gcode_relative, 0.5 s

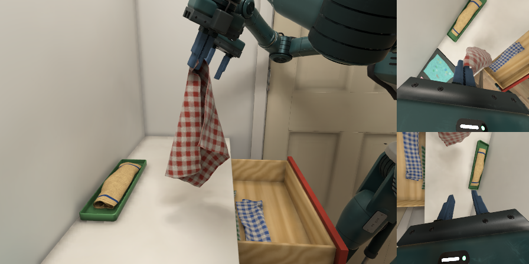R 537 -161 1122, 40 22 -89, 78 43 46, 40. L 556 81 1167, 42 -3 -91, -79 -50 -35, 2. Base. Camera 481 665 1208, 11 -94 -32, -99 -11 0

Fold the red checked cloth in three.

T2 G91 G1 X3.5 Y7.0 Z-5.3 A-3.7 B4.5 C14.4 S0.0
